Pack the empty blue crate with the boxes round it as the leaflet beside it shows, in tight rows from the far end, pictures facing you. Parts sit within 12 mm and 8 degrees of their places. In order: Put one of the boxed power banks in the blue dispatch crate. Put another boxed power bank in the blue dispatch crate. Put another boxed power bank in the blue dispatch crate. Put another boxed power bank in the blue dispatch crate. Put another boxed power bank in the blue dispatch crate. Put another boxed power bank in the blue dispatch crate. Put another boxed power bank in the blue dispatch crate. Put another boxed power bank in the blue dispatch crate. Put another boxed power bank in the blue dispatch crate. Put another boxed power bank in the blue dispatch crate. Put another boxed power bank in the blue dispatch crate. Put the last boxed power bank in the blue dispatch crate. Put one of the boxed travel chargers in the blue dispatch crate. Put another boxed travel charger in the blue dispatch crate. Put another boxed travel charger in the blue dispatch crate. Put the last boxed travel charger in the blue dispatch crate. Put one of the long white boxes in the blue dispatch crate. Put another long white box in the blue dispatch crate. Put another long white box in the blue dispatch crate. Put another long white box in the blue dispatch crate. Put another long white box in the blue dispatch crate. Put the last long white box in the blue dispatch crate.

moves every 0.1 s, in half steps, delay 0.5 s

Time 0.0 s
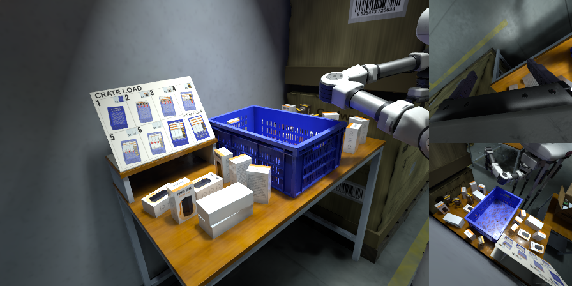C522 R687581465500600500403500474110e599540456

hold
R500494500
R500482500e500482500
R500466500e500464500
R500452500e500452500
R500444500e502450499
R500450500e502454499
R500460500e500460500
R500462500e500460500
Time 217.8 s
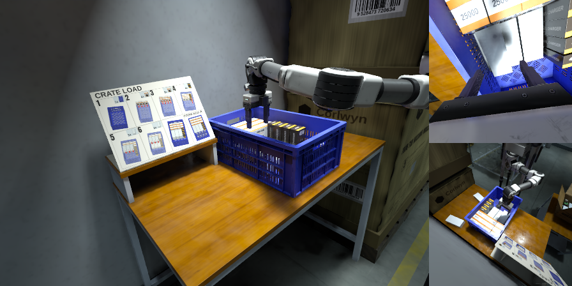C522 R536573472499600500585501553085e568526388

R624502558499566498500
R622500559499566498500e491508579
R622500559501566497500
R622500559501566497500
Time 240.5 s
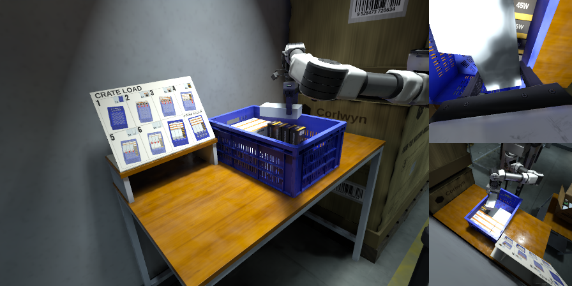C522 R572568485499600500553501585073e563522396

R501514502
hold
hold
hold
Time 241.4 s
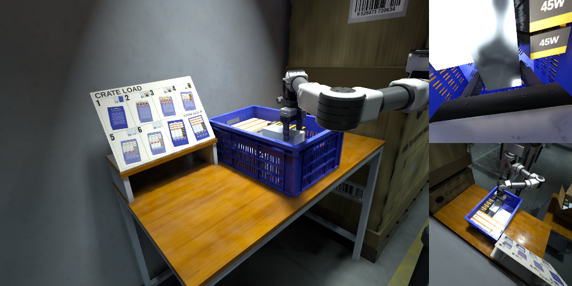C522 R569591469499600499578501562073e567537380

R511508508
R522518516
R518538513
R507554505e499534503
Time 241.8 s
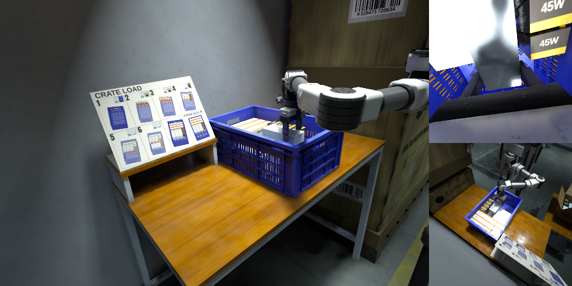C522 R568591470500600499578500562073e567537380

R500558500
R500552500501500502510
R500530500501500502507
R500510500
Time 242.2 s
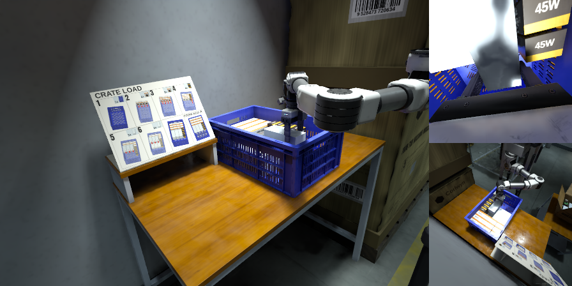C522 R571592471500600499578500562073e566538381

hold
hold
R500500500
hold
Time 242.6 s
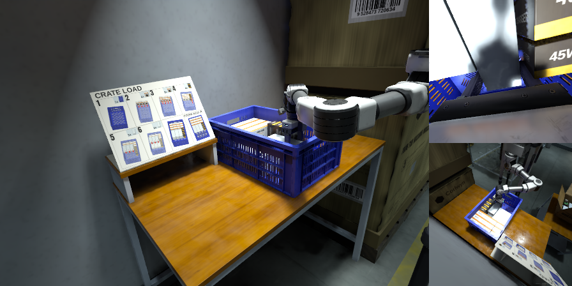C522 R571604472500600499578501562073e566544382

hold
R518500477
R535498455
R536498443
R519500445
R486502446
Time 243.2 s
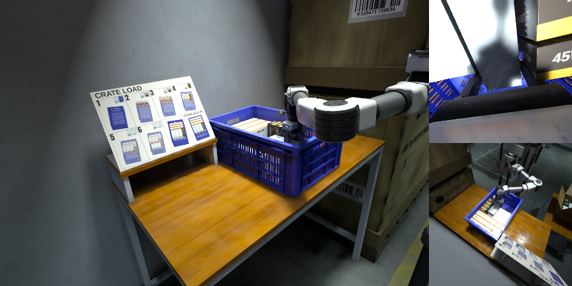C522 R571605472499600500578501562080e566544382

R457500455
R449500483
R456500516e489506514
R465500536
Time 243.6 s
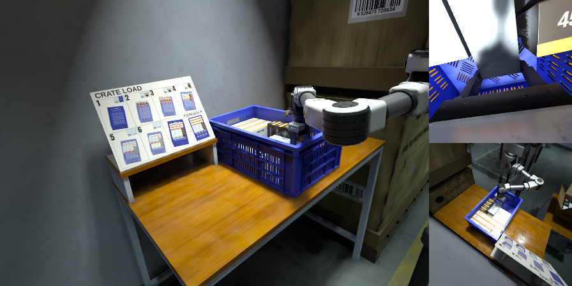C522 R576605464499600500578501562080e570544374

R465500542
R470500538
R475500531
R485500519
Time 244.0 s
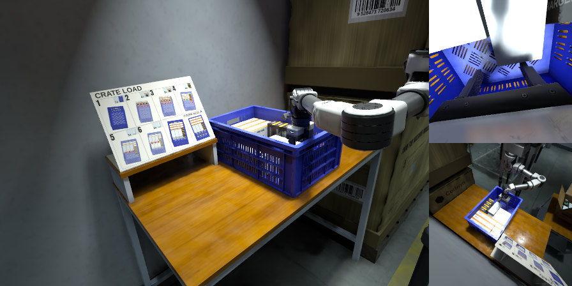C522 R570605456499600500578500562080e575543366

hold
hold
hold
hold
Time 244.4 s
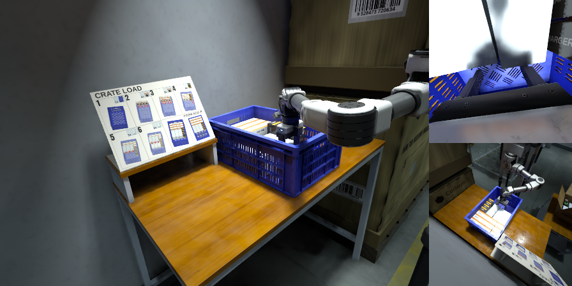C522 R564605463500600499578500562080e570544374

R505476493
R512450485
R516422478
R519404477
R519386477e513448478
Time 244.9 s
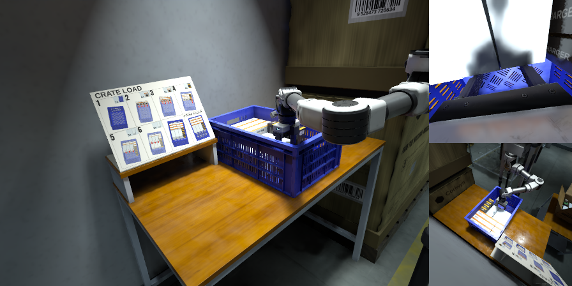C522 R562605466500600499578501562080e569544376

R520374474e515444481
R522368473e526408480
R522372473499500498520e533398481
R519388477
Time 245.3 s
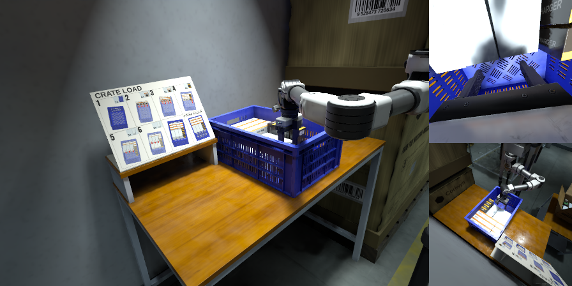C522 R564596463499600500578501562080e570539373

R516412483
R508448489
R503478496
hold
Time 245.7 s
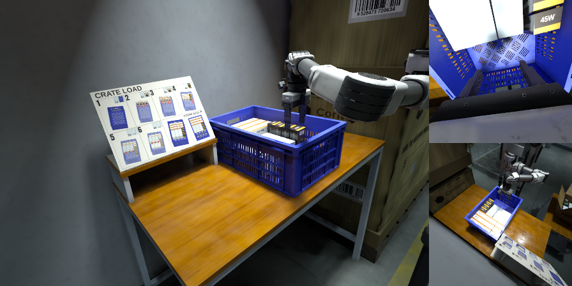C522 R568570458499600500578501562080e574525369

hold
R500500500
hold
hold
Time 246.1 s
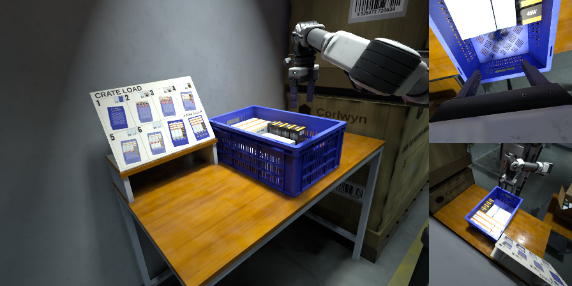C522 R571552454500600500578500562095e579513366

hold
hold
hold
hold
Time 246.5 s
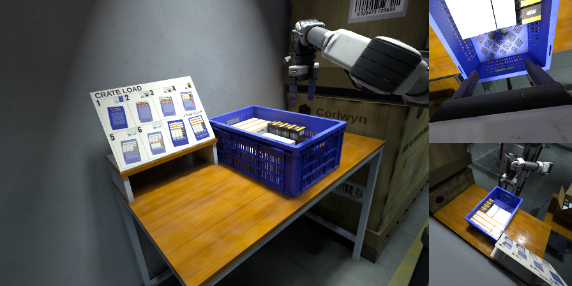C522 R571551454500600500578500562100e579513367

hold
hold
hold
hold
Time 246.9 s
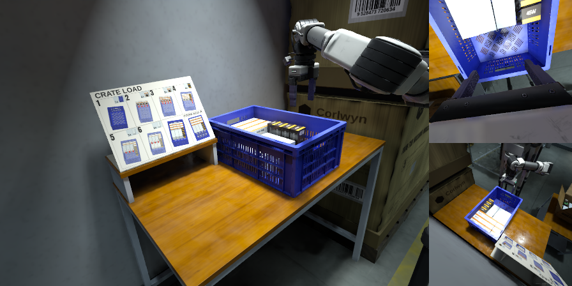C522 R571551454500600500578500562100e579513367

hold
hold
hold
hold
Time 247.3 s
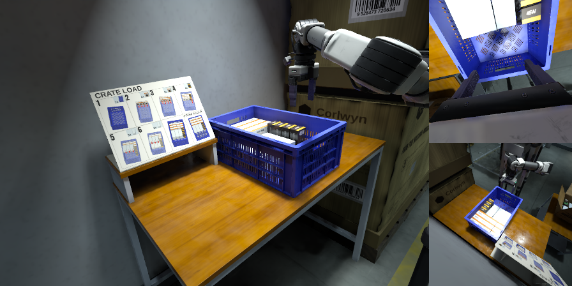C522 R571551454500600500578500562100e579513367

done
